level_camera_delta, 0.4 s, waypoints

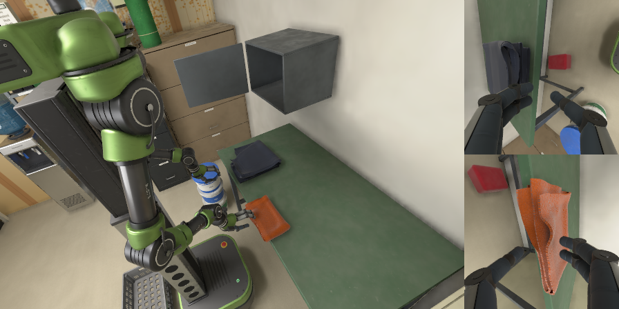R -81 909 589, 80 52 31, 50 -85 15, 55, tips 0 -37 145, 12 36 146, -12 36 146. L -258 868 885, 65 72 26, -67 70 -27, 27, tips 0 22 146, 12 -21 147, -12 -21 146. Base. Camera 935, -12 63 77, 98 18 0

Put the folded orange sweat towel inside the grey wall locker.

R505509500497497496501t500500500i500500500m500500500 L500500500500500500499t500500500i500500500m500500500 B500500500
